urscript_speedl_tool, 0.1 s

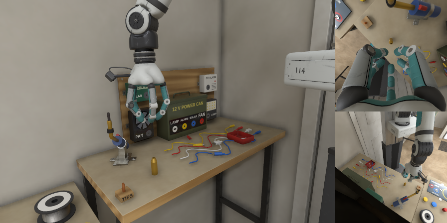R -62 146 578, 0 100 0, 77 0 63, 33, tips 0 -25 146, 24 -8 146, 14 20 146, -14 20 146, -24 -7 146. Camera 1194, -1 23 97, 100 4 0

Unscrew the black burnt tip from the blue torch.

speedl(in_tool([0.071, -0.130, -0.123, -0.02, -0.01, 1.14]), a=5)
rq_move(201)
set_thumb([0.000, 0.000, 0.000])
set_index([0.000, 0.000, 0.000])
set_middle([0.000, 0.000, 0.000])
set_ring([0.000, 0.000, 0.000])
set_little([0.000, 0.000, 0.000])
